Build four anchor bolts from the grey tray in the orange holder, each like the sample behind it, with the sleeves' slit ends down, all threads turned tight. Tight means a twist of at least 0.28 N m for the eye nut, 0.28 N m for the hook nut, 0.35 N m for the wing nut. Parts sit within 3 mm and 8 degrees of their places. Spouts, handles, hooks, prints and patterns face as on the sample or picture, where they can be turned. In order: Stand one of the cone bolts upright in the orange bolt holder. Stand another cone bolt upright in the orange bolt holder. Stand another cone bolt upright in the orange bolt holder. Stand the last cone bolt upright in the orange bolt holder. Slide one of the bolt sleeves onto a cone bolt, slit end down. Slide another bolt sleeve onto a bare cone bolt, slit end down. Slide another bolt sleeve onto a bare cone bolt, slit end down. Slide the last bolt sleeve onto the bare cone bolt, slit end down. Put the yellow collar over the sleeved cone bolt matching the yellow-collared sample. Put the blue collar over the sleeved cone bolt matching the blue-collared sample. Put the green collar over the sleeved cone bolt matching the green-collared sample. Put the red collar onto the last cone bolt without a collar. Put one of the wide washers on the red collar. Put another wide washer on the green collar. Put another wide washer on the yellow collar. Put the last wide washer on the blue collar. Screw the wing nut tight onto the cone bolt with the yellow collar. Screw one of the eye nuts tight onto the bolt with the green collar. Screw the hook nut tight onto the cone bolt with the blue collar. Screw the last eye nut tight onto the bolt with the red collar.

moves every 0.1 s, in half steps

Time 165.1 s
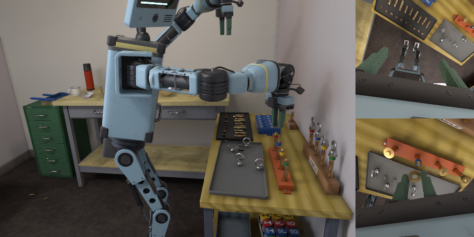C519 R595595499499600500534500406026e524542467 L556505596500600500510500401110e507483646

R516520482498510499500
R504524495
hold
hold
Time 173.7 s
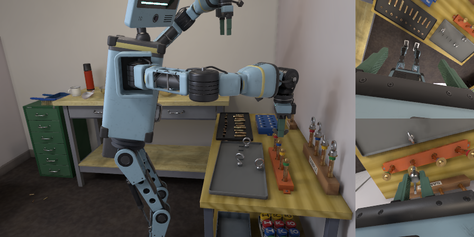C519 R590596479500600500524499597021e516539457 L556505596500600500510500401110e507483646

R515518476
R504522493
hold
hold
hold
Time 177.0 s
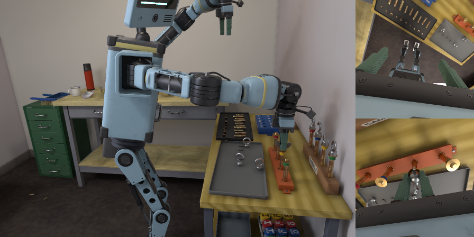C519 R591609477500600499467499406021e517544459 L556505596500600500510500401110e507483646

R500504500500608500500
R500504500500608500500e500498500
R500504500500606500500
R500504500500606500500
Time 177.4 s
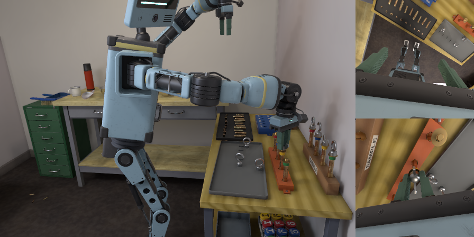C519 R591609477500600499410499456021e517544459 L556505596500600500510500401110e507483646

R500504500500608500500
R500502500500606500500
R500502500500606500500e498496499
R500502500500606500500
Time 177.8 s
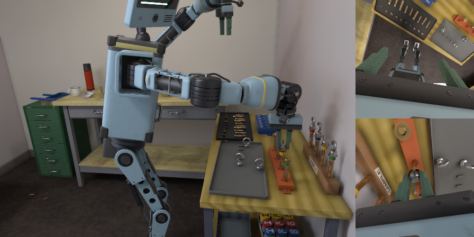C519 R591609477500600500405500532021e517545459 L556505596500600500510500401110e507483646

R500502500498602499500
R500502500498586499500
R500502500500564500500
R500502500500536500500
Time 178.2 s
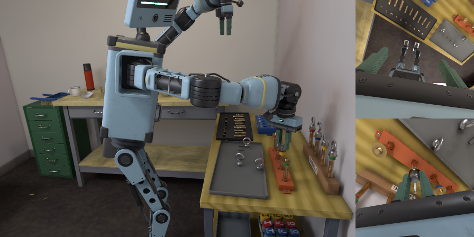C519 R591609477500600500442500582021e517545459 L556505596500600500510500401110e507483646

hold
hold
hold
R500502500500500500540
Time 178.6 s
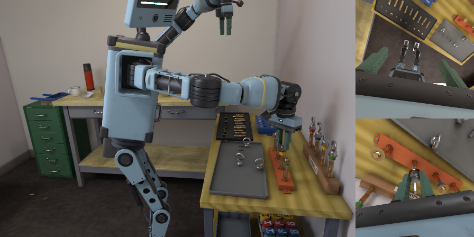C519 R591609477500600500447500585021e517545459 L556505596500600500510500401110e507483646

R500502500500500500540
R500502500500500500540
R500500500500500500529
hold
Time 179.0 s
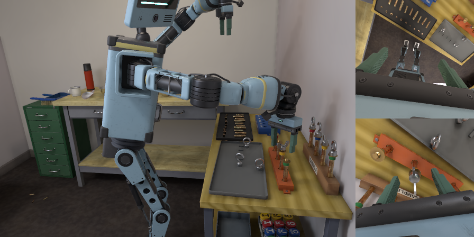C519 R591609477500600500447500585070e517545459 L556505596500600500510500401110e507483646

hold
R500500500500486500500
R500500500500462500500
R500500500500434500500e500494500
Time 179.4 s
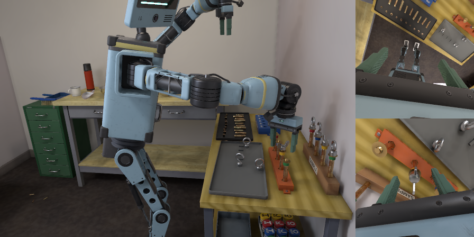C519 R591609477500600500432500573070e517545459 L556505596500600500510500401110e507483646

R500500500500408500500
R500500500500392500500
R500502500500388500500
R500500500502388501500e500496500
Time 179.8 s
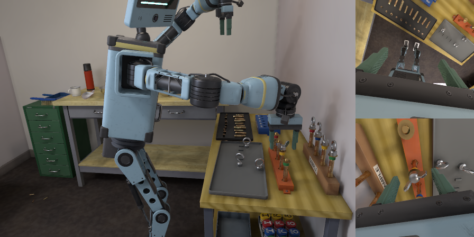C519 R591609477500600499400500504070e517545459 L556505596500600500510500401110e507483646

R500500500502388501500
R500500500500388500500
R500500500500388500500
R500500500500388500500e500494500
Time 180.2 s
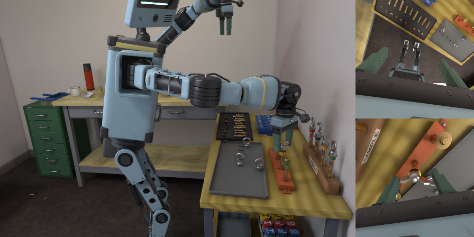C519 R591609477500600499429499429070e517545459 L556505596500600500510500401110e507483646

R500502500502388501500
R500500500502388501500
R500500500500388500500
R500500500501388498500e501496498
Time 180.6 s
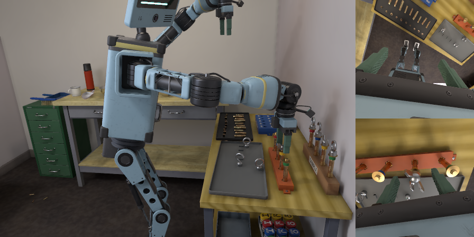C519 R591609477500600500505500400070e517545459 L556505596500600500510500401110e507483646

R500500500500388500500
R500500500500390500500
R500500500500390500500
R500500500500388500500e500496500
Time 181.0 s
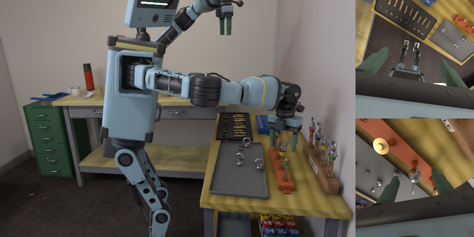C519 R591609477500600499576500436070e517545459 L556505596500600500510500401110e507483646

R500500500500388500500
R500500500502386501500
R500502500502388501500
R502500501500388500500e500496500
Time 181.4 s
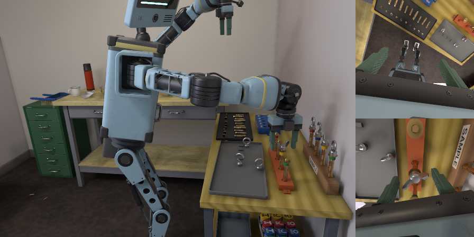C519 R591609477499600500599501513070e517544459 L556505596500600500510500401110e507483646

R500500500500388500500
R500498500500388500500
R500500500501388498500
R500502500501390498500e498496499
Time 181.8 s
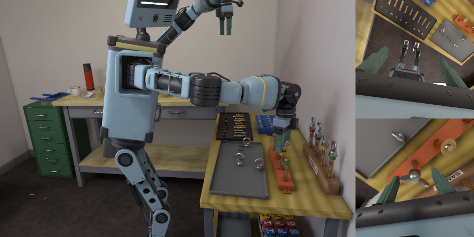C519 R591609477500600500557500582070e517544459 L556505596500600500510500401110e507483646

R500500500500388500500
R500498500500398500500
R498502499502418501500
R500500500500446500500
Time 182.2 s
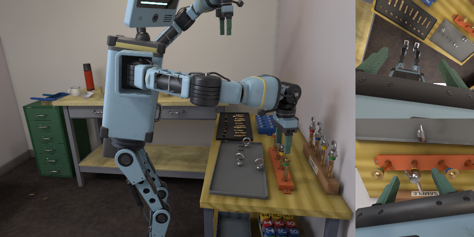C519 R591609477500600500493500600070e517544459 L556505596500600500510500401110e507483646

R500500500500476500500
R500500500
hold
hold
R500500500500500500460
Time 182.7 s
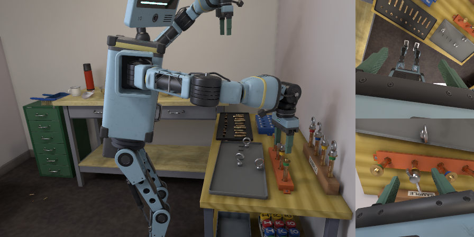C519 R591609477500600500487500599070e517544459 L556505596500600500510500401110e507483646

R500500500500500500460
R500500500500500500460
R500500500500500500460
R500500500500500500467
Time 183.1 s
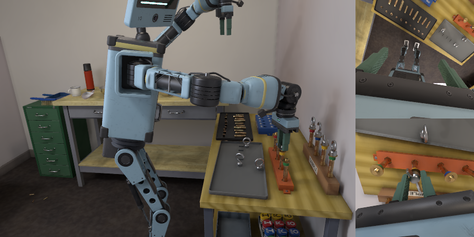C519 R591609477500600500487500599021e517544459 L556505596500600500510500401110e507483646

hold
hold
hold
R500500500500514500500
R500500500500538500500
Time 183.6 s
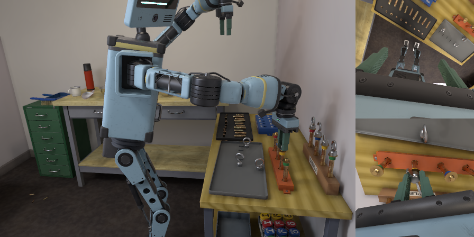C519 R591609477500600500491500600021e517544459 L556505596500600500510500401110e507483646

R500500500500566500500e501494498
R500500500500592500500
R500500500498608499500
R500500500497612500500
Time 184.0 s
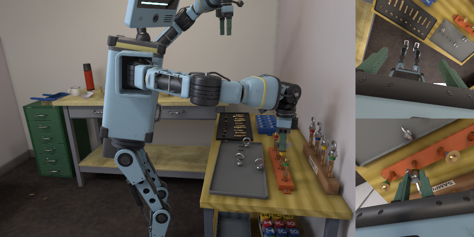C519 R591609477500600500551500586021e517544458 L556505596500600500510500401110e507483646

R501500498499612502500e500498503
R501500498500614500500
R498500499499612502500
R498500499497612500500
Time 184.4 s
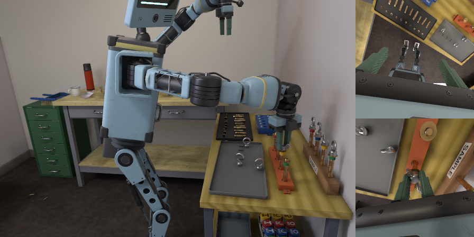C519 R591609477500600500598500520021e517544459 L556505596500600500510500401110e507483646

R498500499499612502500e502496501
R498500499499614502500
R498500499499612502500
R498500499499610502500
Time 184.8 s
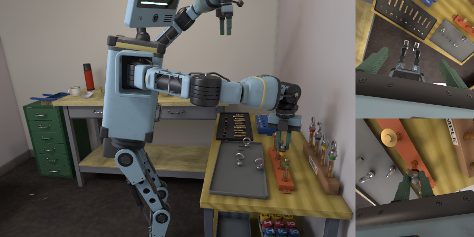C519 R591609477501600500581499442021e517544458 L556505596500600500510500401110e507483646

R498500499499612502500e502496501
R497500500500614503500
R497500500500614503500
R497500500500612503500
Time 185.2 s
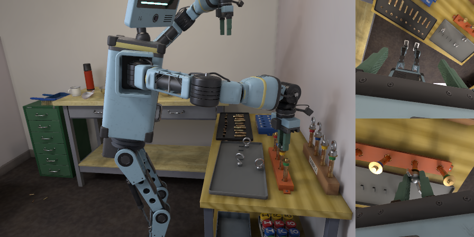C519 R591609477501600500512499401021e517544458 L556505596500600500510500401110e507483646

R497500500500612503500e503498503
R499500502500612503500
R499500502500612503500
R499500502500612500500
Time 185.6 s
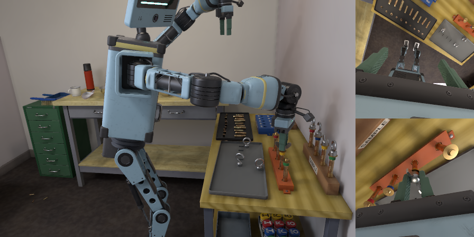C519 R591609477500600499435499424021e517545459 L556505596500600500510500401110e507483646

R499500502500614500500e500496500
R499500502502612501500
R499500502502610501500
R499500502500612500500
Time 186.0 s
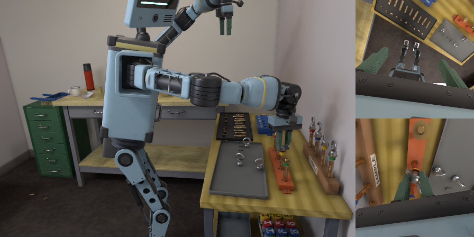C519 R591609477500600499400500496021e517545459 L556505596500600500510500401110e507483646

R499500502500614500500e500498500
R499500502500612500500
R500500500500602500500
R502500501500582500500
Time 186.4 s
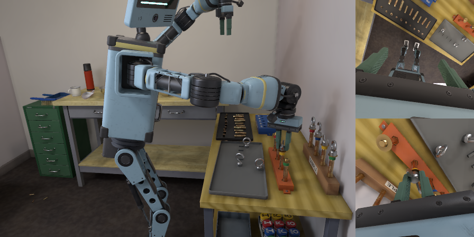C519 R591609477500600499428500570021e517545459 L556505596500600500510500401110e507483646

R500500500500554500500
hold
R500500500
R500500500500500500500
hold
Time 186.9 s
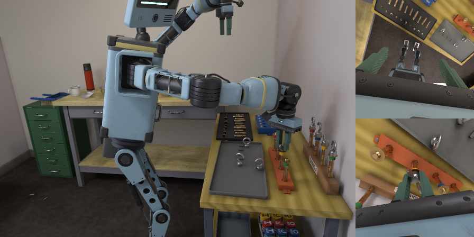C519 R591609477500600499447500585021e517545459 L556505596500600500510500401110e507483646

R500500500500500500540
R500500500500500500540
R500500500500500500540
hold
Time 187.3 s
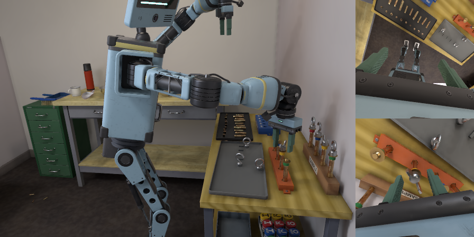C519 R591609477500600499447500585059e517545459 L556505596500600500510500401110e507483646

hold
hold
R500500500500488500500
R500500500500464500500
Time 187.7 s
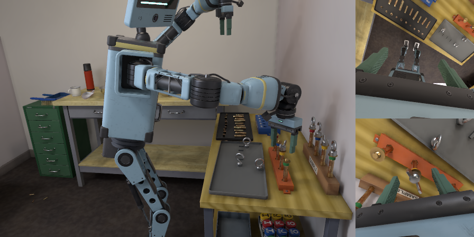C519 R591609477500600499444500583070e517545459 L556505596500600500510500401110e507483646

R500500500500434500500e501494498
R500500500500410500500
R500500500500398500500
R502498501503392500500
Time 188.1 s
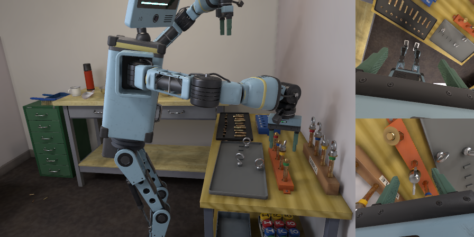C519 R591609477500600499407500536070e517545459 L556505596500600500510500401110e507483646

R500500500502392501500e502496501
R500502500500390500500
R500500500500390500500
R500500500500390500500
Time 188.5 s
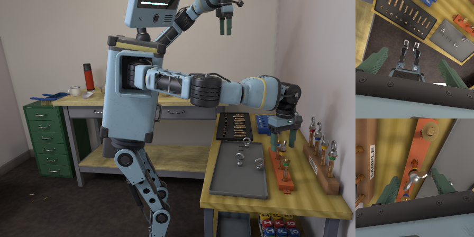C519 R591609477500600499409499458070e517545459 L556505596500600500510500401110e507483646

R500500500500392500500e500496500
R500500500502392501500
R500498500502392501500
R500502500500392500500
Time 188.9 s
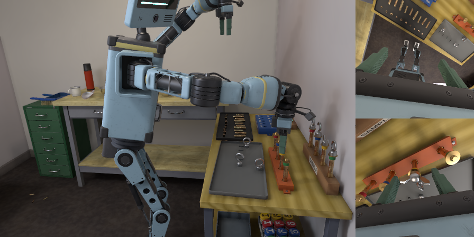C519 R591609477499600500468499405070e517545459 L556505596500600500510500401110e507483646

R500500500500390500500e500496500
R500500500500390500500
R500500500500390500500
R500502500502392501500
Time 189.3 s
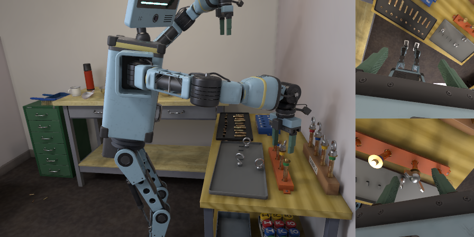C519 R591609477500600499546499411070e517545459 L556505596500600500510500401110e507483646

R500500500502392501500e500494500
R500500500500392500500
R500498500501390498500
R500500500500392500500
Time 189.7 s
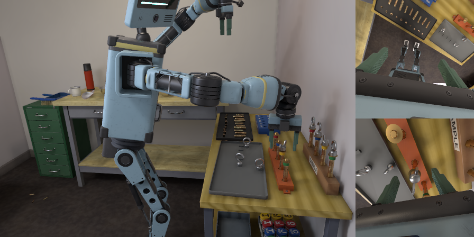C519 R591609477500600500596500472070e517544459 L556505596500600500510500401110e507483646

R500500500500390500500e502496501
R500500500500390500500
R500498500500392500500
R498502499502390501500
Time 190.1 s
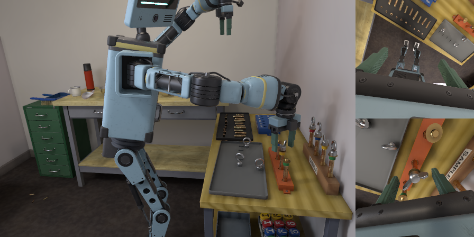C519 R591609477500600499587501550070e517544459 L556505596500600500510500401110e507483646

R500500500502390501500e502498501
R502500501500390500500
R502500501501402498500
R500502500500422500500
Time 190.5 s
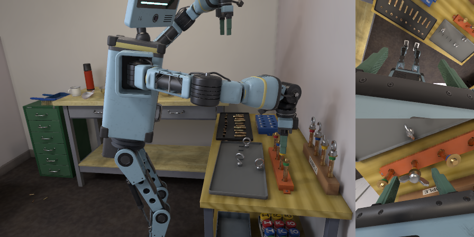C519 R591609477500600500526500597070e517544459 L556505596500600500510500401110e507483646

R498500499500450500500
R500498500500476500500
hold
hold
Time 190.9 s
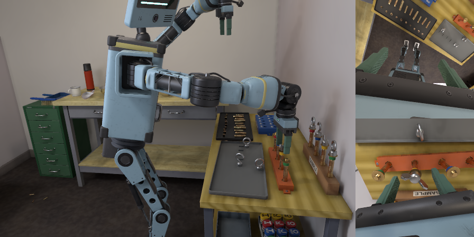C519 R591609477500600499503501600070e517544459 L556505596500600500510500401110e507483646

R500500500500500500460
R500500500500500500460
R500500500500500500460
R500500500500500500460
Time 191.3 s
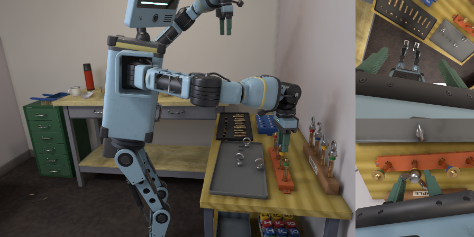C519 R591609477500600499503501600033e517544459 L556505596500600500510500401110e507483646

R500500500500500500467
hold
R500500500500504500500
R500500500500526500500e500494500
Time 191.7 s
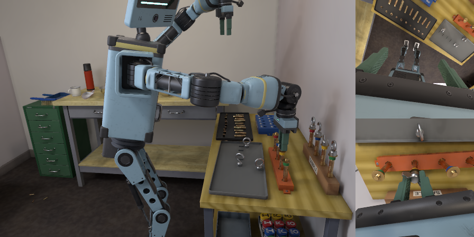C519 R591609477500600499504501600021e517544459 L556505596500600500510500401110e507483646

R500500500500550500500
R500502500500578500500
R500502500500598500500
R500502500500608500500e500498500
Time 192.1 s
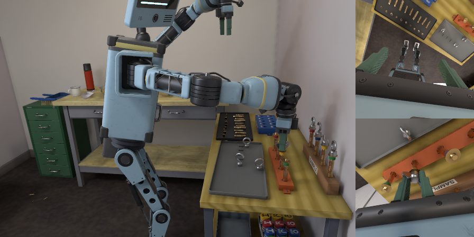C519 R591609477500600500554501584021e517544459 L556505596500600500510500401110e507483646

R500502500500610500500
R500502500498610499500
R500502500497608500500
R500502500500610500500e500498500
